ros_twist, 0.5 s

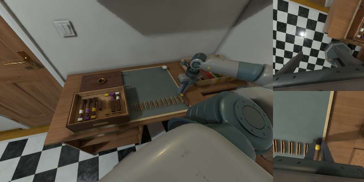R 283 -583 866, 0 0 -100, -42 -91 0, 22. L 483 374 1103, 0 0 -100, 0 -100 0, 128. Base. Head -37 50. Camera 114 -47 1430, 51 -38 -77, -60 -80 0

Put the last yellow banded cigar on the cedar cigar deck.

right_twist: {linear: {x: -0.001, y: 0.001, z: -0.004}, angular: {x: 0.00, y: 0.00, z: 0.00}}
right_gripper: {position: 0.022}
left_twist: {linear: {x: 0.000, y: 0.000, z: 0.000}, angular: {x: 0.00, y: 0.00, z: 0.00}}
left_gripper: {position: 0.128}
cmd_vel: {linear: {x: 0.000, y: 0.000}, angular: {z: 0.000}}
head: {pan: 0.00, tilt: 0.00}
